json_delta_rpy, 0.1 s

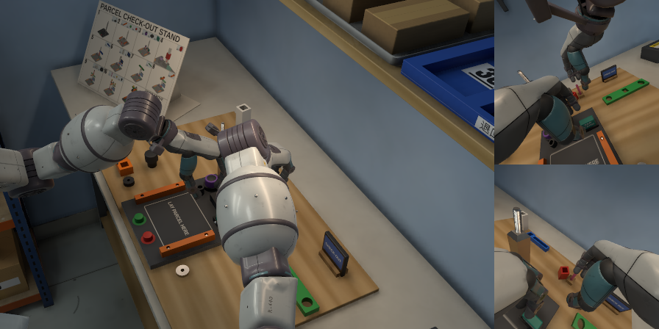R 752 135 171, -4 14 -99, 97 25 0, 49, tips 21 23 153, 30 92 155, 6 93 154. L 630 186 164, 5 -21 -98, -100 2 -6, 38, tips 21 -29 153, 30 -87 155, 6 -88 155. Base. Camera 268 -699 1057, 35 67 -65, 90 -44 3

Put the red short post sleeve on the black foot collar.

{"right": {"position": {"x": 12.0, "y": 8.2, "z": -9.2}, "rotation": {"roll": 2.0, "pitch": 0.7, "yaw": 3.3}}, "left": {"position": {"x": -13.2, "y": 12.0, "z": 16.2}, "rotation": {"roll": 0.3, "pitch": 0.1, "yaw": 0.1}}}
